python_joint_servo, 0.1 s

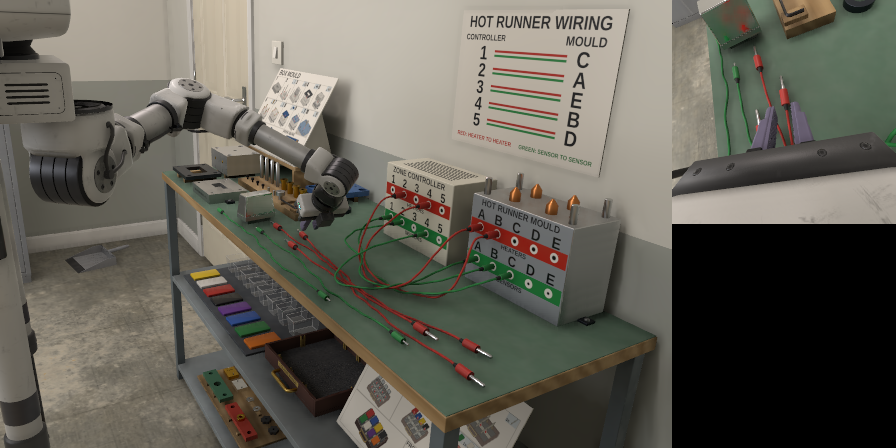R joints -49 103 111 101 113 100 -136, 762 180 51, 7 71 -70, 99 -10 -1, 21. Torso joints 632. Base. Camera 147 -995 505, 48 82 -32, 87 -50 3
arm.servo_j([-0.861, 1.795, 1.933, 1.771, 1.976, 1.749, -2.366])
arm.gripper.move(0.021)
torso.move(0.632)
base.move(0.000, 0.000, 0.000)

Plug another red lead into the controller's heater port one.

arm.servo_j([-0.882, 1.779, 1.959, 1.754, 2.008, 1.712, -2.348])
